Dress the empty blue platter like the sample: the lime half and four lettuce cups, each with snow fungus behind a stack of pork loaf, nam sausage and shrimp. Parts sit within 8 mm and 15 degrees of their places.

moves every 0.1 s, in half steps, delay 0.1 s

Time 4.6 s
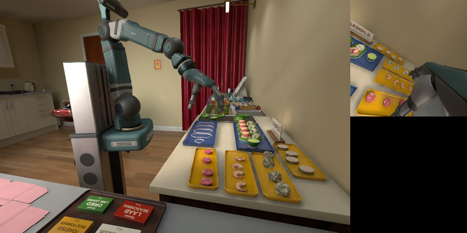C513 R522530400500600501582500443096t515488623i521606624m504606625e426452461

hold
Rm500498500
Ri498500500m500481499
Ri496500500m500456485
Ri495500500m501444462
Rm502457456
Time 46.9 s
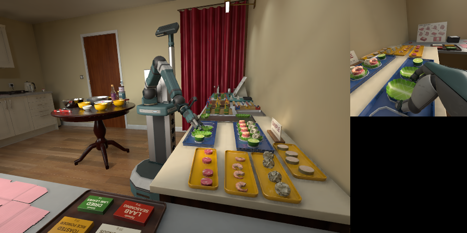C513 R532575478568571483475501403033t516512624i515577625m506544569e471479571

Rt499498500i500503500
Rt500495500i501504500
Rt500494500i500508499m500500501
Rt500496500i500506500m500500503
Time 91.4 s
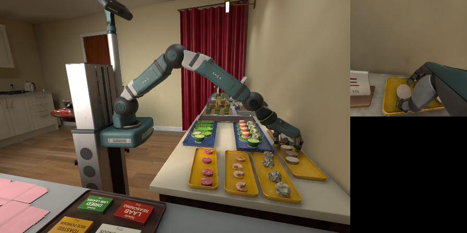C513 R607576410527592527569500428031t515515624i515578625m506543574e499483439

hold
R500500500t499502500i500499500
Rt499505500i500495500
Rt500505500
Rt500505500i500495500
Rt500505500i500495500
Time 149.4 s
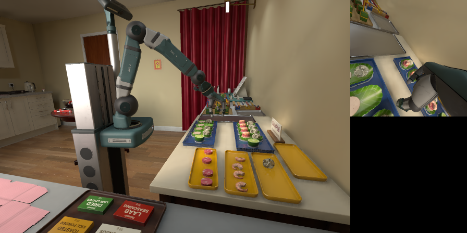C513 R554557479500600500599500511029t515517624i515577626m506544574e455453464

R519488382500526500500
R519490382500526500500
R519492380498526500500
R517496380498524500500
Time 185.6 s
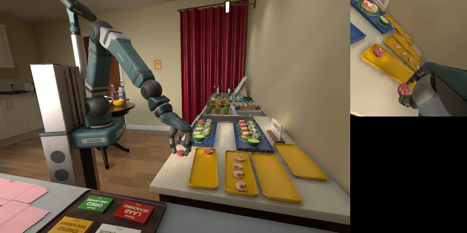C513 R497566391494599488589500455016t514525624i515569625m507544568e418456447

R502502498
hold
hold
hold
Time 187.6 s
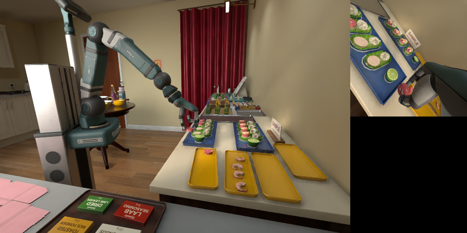C513 R512559435499599487600500492016t514525624i515569625m507544568e415453459

R541508613500474500500
R541510613500474500500
R538514608502476500500
R537516604502480500500t502505499
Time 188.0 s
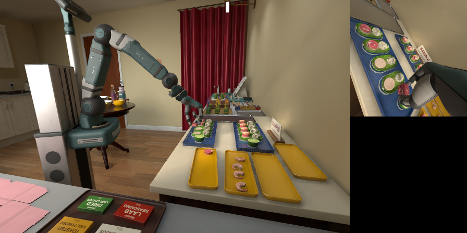C513 R520560457501599486599501510016t514525624i515569625m507544568e420455463

R531520590502482500500
R527526577502486500500
R518532556502490498500
R511536537500494498500
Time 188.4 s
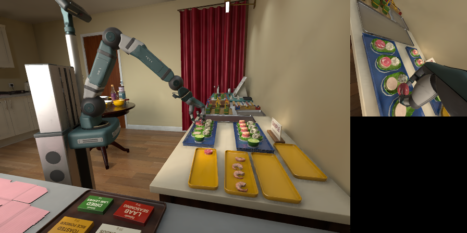C513 R526564474502599487597501523016t516526624i515569625m507544568e428458467

R505532520500496500500t499505499
R503524510
R501514504
hold
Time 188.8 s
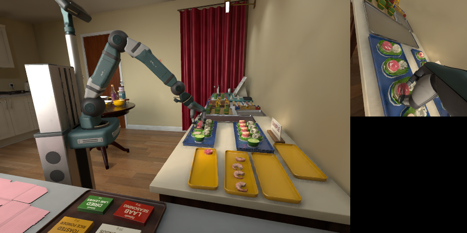C513 R528570479503599487597501526016t515526624i515569625m507544568e433460469

hold
hold
R500498500t500502500i500497500
Rt501500500i500499500
Rt500498500i500502500
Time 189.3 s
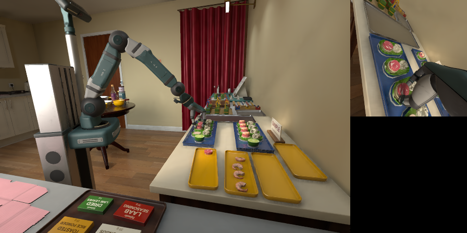C513 R528571480503599487597500526016t515525624i515569626m507544568e433461469

R500498500t500496500i500504500
Rt500494500i500506500m500500502
Rm500500504
Rt501500500i500499500m500500504
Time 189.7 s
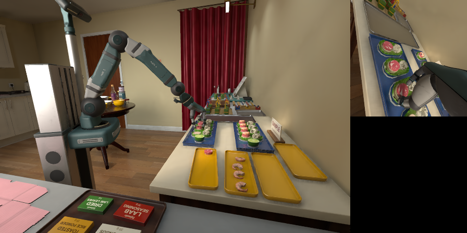C513 R528570480503599487597500526024t515520625i515575626m507544570e433460469

R500490498t500497500i500502500m499500504
R499476496t500498500
R499462480496500499500
R499454454492500497500
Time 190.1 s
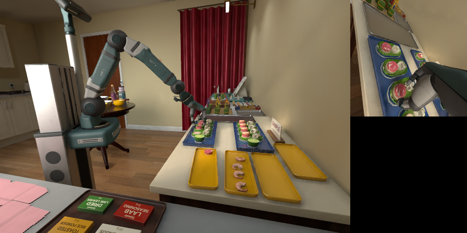C513 R528567479503599487597500526027t515518625i515576626m506544574e431460469

R499460423487500496500
R496474402485500496500
R496486389481500497500
R495494385481500497500
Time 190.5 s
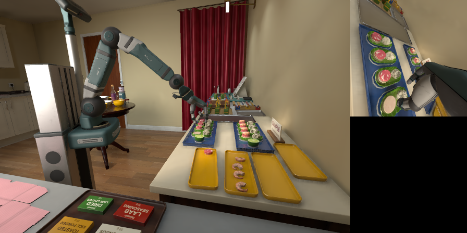C513 R528560463506597479597500526027t515518625i515577626m506544574e426457465

R495500385481500495500
R495506383481502495500
R495514383481504495500
R495522383481504497500
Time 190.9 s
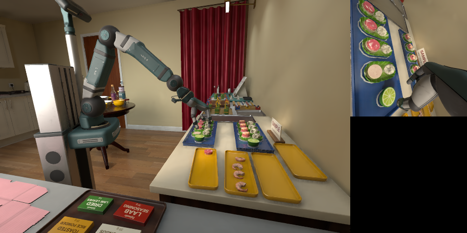C513 R527560440509594466597500526027t515518625i515577626m506544574e426457460

R494530390481504497500
R495532396483504496500
R495536412485504496500
R496536434490502497500
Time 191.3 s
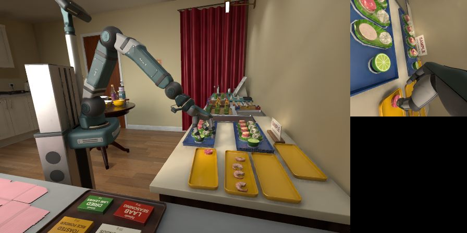C513 R527566418510589455597500523027t515518625i515577626m506544574e430460453

R496526460492502499500
R497512482
hold
R500500498500500500500
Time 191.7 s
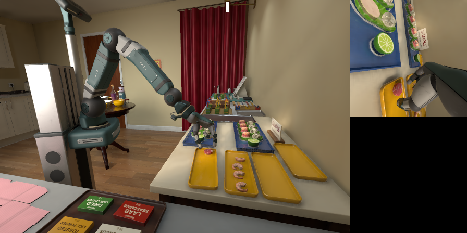C513 R526571411511587451598500522027t515518625i515577626m506544574e434462450

hold
R500506500
R500516500
R498524498
R493524497
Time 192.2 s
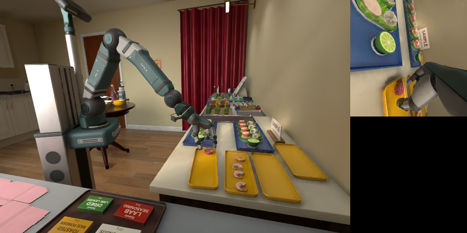C513 R526573411511587451598500522027t515518625i515577626m506544574e434463449

R492520499
R494512499
hold
hold
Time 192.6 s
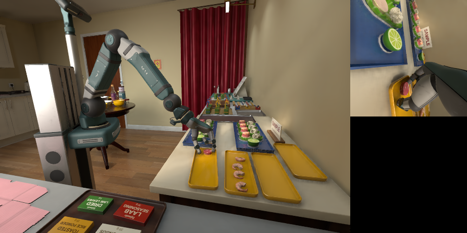C513 R525576410510587451598501522028t515518625i515577626m506544574e436464448

R500500500500500500500t500502500i500497500
Rt500506500i500494500
Ri500494500
Rt500505500i500493500
Rt500505500i500493500
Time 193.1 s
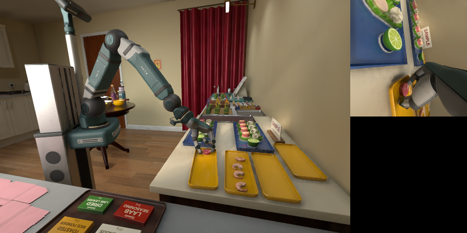C513 R525576410511587451598500522020t515523625i515572626m506544574e436464448

Rt500504500i500493500
Rt500501499i500496499
Rt500503499i501494498m500500498
Rt500504499m500500497
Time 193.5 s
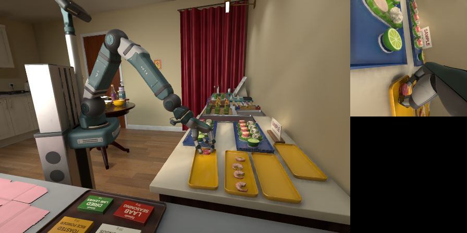C513 R525576410511587451598500522018t515523625i515569626m506544574e436464448

Rt501507499i501494499
Rm500500497
hold
hold
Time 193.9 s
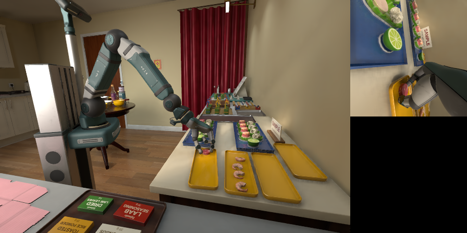C513 R525576410511587451598500522017t515524624i515568626m506544570e436464448

R500498500
R500484500
R500472500
R500476500
hold
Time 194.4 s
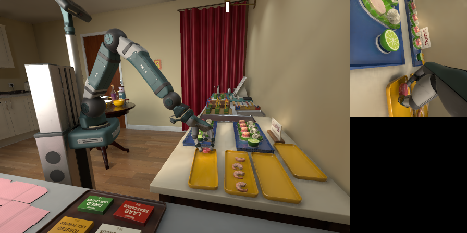C513 R525573410511587451598500522016t515524624i515568626m506544569e434463449

hold
hold
R498486516500498500500
R497474535500494500500
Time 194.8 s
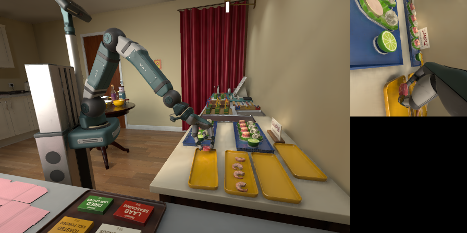C513 R525572410510587451598500522016t515524624i515568626m506544569e434463449

R496464559500490500500
R497464575500486500500
R495468590500482500500
R494472600500480500500
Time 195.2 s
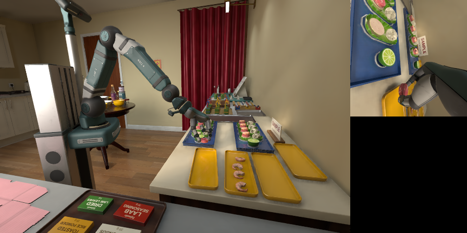C513 R524566421514587452596500528016t515524624i515568626m506544569e428459454

R495482606500480500500
R495494606502480500500
R496504600502480500500
R495508594500480500500
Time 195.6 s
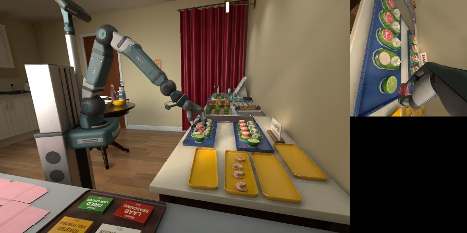C513 R523562441521586454591500542016t515524624i515568626m506544569e423456460

R498514583500482500500
R496520569500486500500
R497528551502490500500
R499530535502494500500
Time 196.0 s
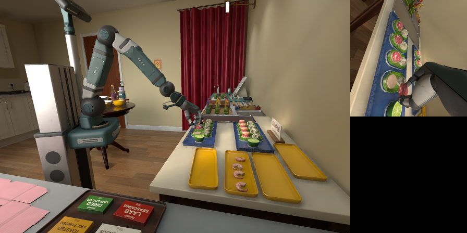C513 R523565457526586457585500553016t515524624i515568626m506544569e423456464

R501530520500496502500
R501522508
R498512502
hold
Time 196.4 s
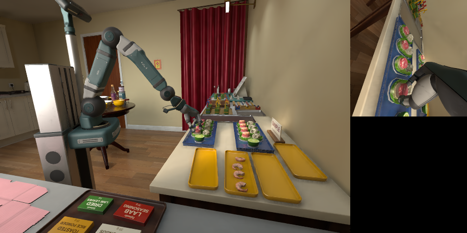C513 R523570462527587458583500555016t515524624i515568626m506544569e427457465

R500500502
hold
hold
hold
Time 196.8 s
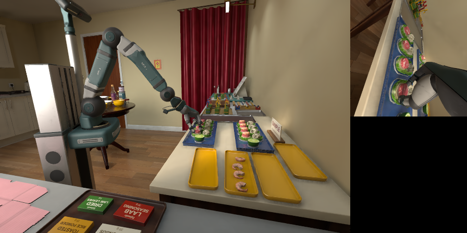C513 R522571462527587458583500555016t515524624i515568626m506544569e427458465

R500498500t500503500i500497500m500500499
Rt500501500i500499500m500500501
R500496500t500498500i500502500m500500501
R500494500t500496500i500504500m500500501
R500484500t500493500i500507500m500500501
R500470500t500495500m500500502
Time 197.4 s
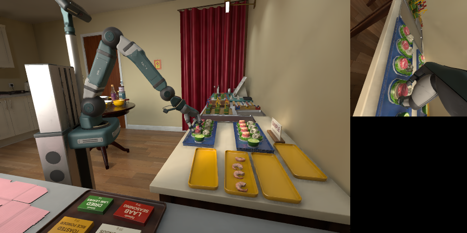C513 R523569462527587458583500555023t515520625i515572626m506544570e426457465

R500456498t500498500
R500450498i500500499m500500503
R500466500
R500486500m500500502
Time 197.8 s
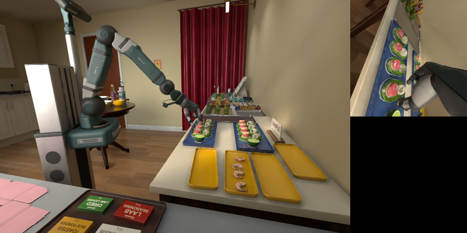C513 R522561462527587458583500555026t515518625i515575625m506543573e420455465

R500498500
hold
hold
B507500507
B518500518
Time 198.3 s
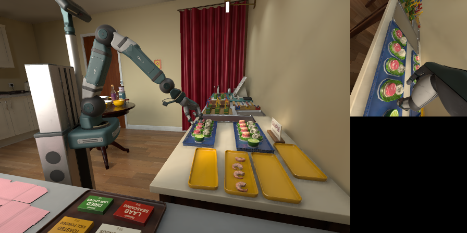C513 R522561462527587458583500555026t515518625i515575625m506543574e420455465

B533501533
R505504503500500500500 B544502545
B554503555
B561503561
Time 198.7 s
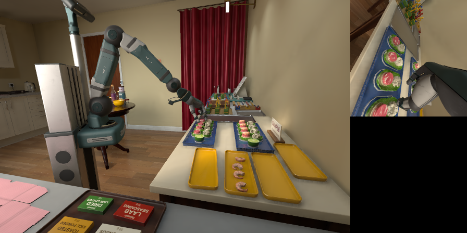C513 R533560476531587461578500562026t515518625i515575625m506543574e431455471

B566504565
B568504567
B566504565
B560503559
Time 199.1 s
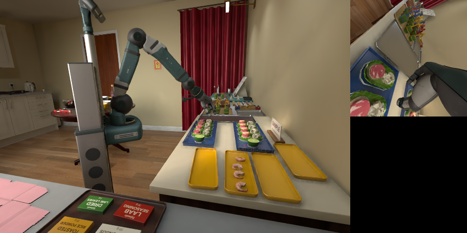C513 R556561515538587468564500577026t515518625i515575625m506543574e460455490

R498498500 B552503553
B542502542
B531501530
R500498498 B517501515
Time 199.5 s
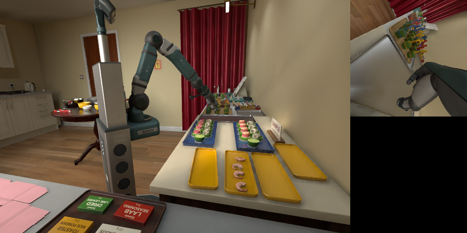C513 R566561542542587473553500585026t515518625i515575625m506543574e471455502

R499498496
hold
hold
hold
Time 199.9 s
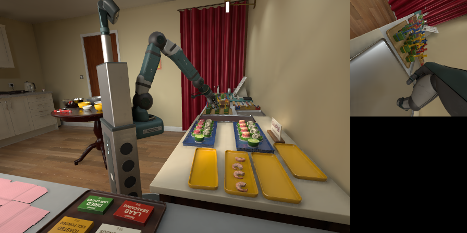C513 R568560547543587474551500586026t515518625i515575625m506543574e474455505

hold
hold
R497498478503508504500t500507500i500495500
R496496456505516507500t500513500i500489500
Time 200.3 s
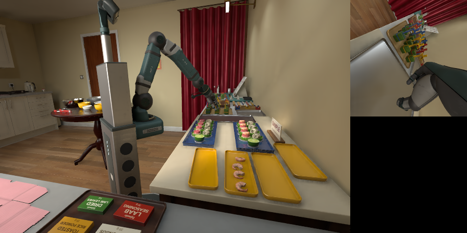C513 R568561547543587474551500586026t515518625i515575625m506543574e474455505

R492494430507524509500i500489500
R492494416508530511500t500506498i500494499
R491494408510536513500t500503500i500497500
R490494406512538512500t501506498i501494498m500500499
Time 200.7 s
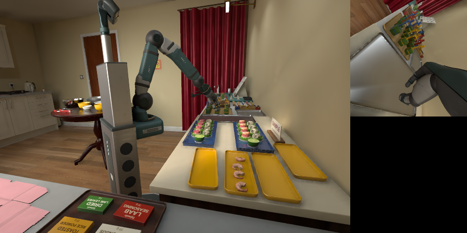C513 R566560535533590473564500577009t515530624i515564625m506543574e471453501

R490494406512538510500t501515496i502485496m500500497
R493494408512538510500t500502499i500497499m500500501
R493496408511538508500t501507498i501493498m500500499
R493496410511538508500t499491503i498508503m500500502
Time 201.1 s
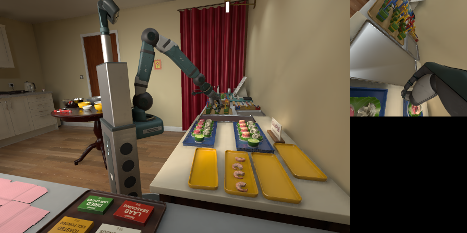C513 R564559517519595474582500557000t516540622i517554622m506543572e466452497

R491496412511538506500
R492496414513538506500
R490498415513538504500
R490498415513538504500
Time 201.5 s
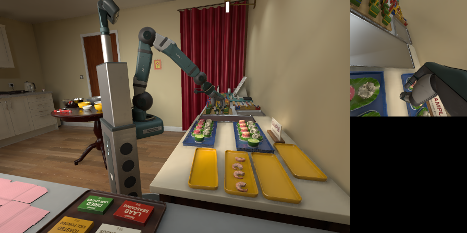C513 R562558500507598479594500533005t515532624i515561625m506544574e463451494

R490498417512538502500i500501500
R492498416512538502500
R490500417512538500500
R490500419512538500500
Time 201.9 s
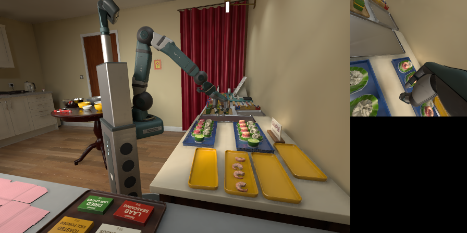C513 R560558485501599488600500506007t515531625i515562625m506544574e461451492

R488500419512538498500
R488500419512538498500
R486502417512538496500
R486502419512538496500
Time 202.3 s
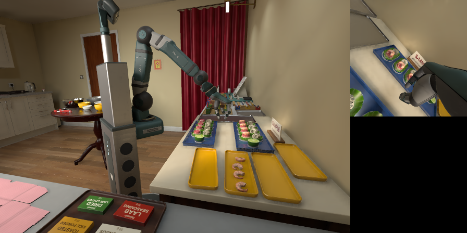C513 R558558469499600497598500479007t515531625i515562625m506544574e462451490

R486504419512538496500
R486504417511538494500
R484506415511538492500
R482504418511538492500
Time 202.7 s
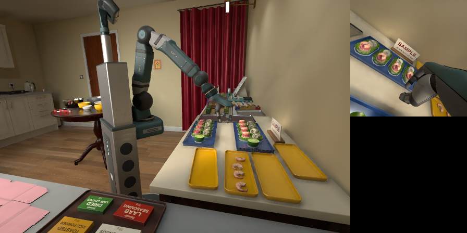C513 R555559454503600506589500454007t515531625i515562625m506544574e463451488

R484504415511538492500
R484506415509538491500
R481508414509538491500
R479508412508538489500
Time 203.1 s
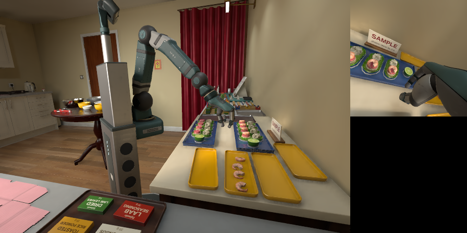C513 R553560438511599512573500431007t515531625i515562625m506544574e465452484

R481508410508538489500
R480508408508538487500
R480510406506538485500
R478512404506536485500
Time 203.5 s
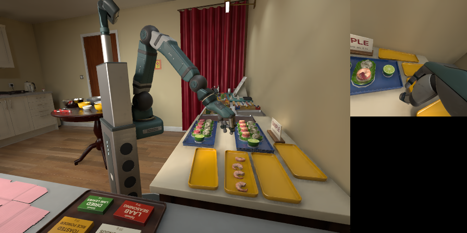C513 R550561421523596515552501414007t515531625i515562625m506544574e469454478

R478512402506536485500
R477512398504536483500
R477514394503536481500
R474516393503536481500
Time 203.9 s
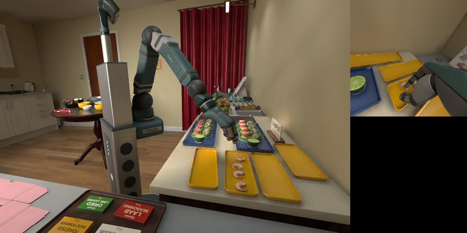C513 R547563401537592511528501404007t515531625i515562625m506544574e472457470

R477518394501534482500
R477520400499530482500
R480526418498524486500
R485528440498518488500
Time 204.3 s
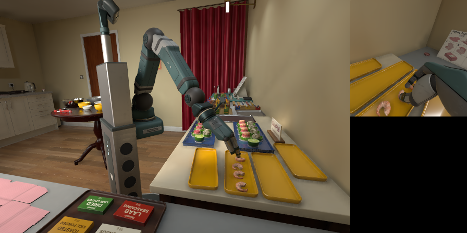C513 R544567380550587503505501400007t515531625i515562625m506544574e475462459

R491518467
hold
hold
hold
